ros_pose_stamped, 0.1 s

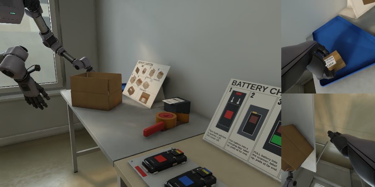R 443 -109 192, -36 92 -14, 13 -10 -99, 30, tips 56 104 74, 30 143 97, 5 154 102, -20 144 97, -44 122 85. L 270 604 37, 0 -15 -99, -68 -72 11, 49, tips 15 -14 124, 23 -79 125, 5 -79 125, -11 -40 65, -27 -38 59. Base. Camera 1283 -845 434, -36 89 -26, 93 38 1
right_pose: {position: {x: 0.4428, y: -0.1090, z: 0.1915}, orientation: {x: -0.735, y: -0.172, z: 0.093, w: 0.650}}
right_gripper: {position: 0.0295}
right_thumb: {thumb_x: 0.0556, thumb_y: 0.1037, thumb_z: 0.0741}
right_index: {index_x: 0.0303, index_y: 0.1428, index_z: 0.0965}
right_middle: {middle_x: 0.0050, middle_y: 0.1536, middle_z: 0.1016}
right_ring: {ring_x: -0.0201, ring_y: 0.1442, ring_z: 0.0972}
right_little: {little_x: -0.0442, little_y: 0.1218, little_z: 0.0851}
left_pose: {position: {x: 0.2704, y: 0.6038, z: 0.0375}, orientation: {x: 0.928, y: -0.365, z: 0.028, w: 0.068}}
left_gripper: {position: 0.0493}
left_thumb: {thumb_x: 0.0148, thumb_y: -0.0143, thumb_z: 0.1244}
left_index: {index_x: 0.0234, index_y: -0.0787, index_z: 0.1254}
left_middle: {middle_x: 0.0050, middle_y: -0.0786, middle_z: 0.1254}
left_ring: {ring_x: -0.0113, ring_y: -0.0401, ring_z: 0.0655}
left_little: {little_x: -0.0270, little_y: -0.0375, little_z: 0.0587}
base: {forward: 0.0000, left: 0.0000, turn_left: 0.000}

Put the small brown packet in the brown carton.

right_thumb: {thumb_x: 0.0562, thumb_y: 0.1042, thumb_z: 0.0742}
right_index: {index_x: 0.0302, index_y: 0.1428, index_z: 0.0965}
right_little: {little_x: -0.0444, little_y: 0.1217, little_z: 0.0850}
left_pose: {position: {x: 0.2710, y: 0.6051, z: 0.0510}, orientation: {x: 0.928, y: -0.365, z: 0.028, w: 0.068}}
left_gripper: {position: 0.0324}
left_thumb: {thumb_x: 0.0157, thumb_y: -0.0323, thumb_z: 0.1214}
left_index: {index_x: 0.0224, index_y: -0.0706, index_z: 0.1244}
left_middle: {middle_x: 0.0050, middle_y: -0.0710, middle_z: 0.1234}
left_ring: {ring_x: -0.0113, ring_y: -0.0400, ring_z: 0.0629}
left_little: {little_x: -0.0270, little_y: -0.0375, little_z: 0.0565}
base: {forward: 0.0001, left: 0.0000, turn_left: 0.000}
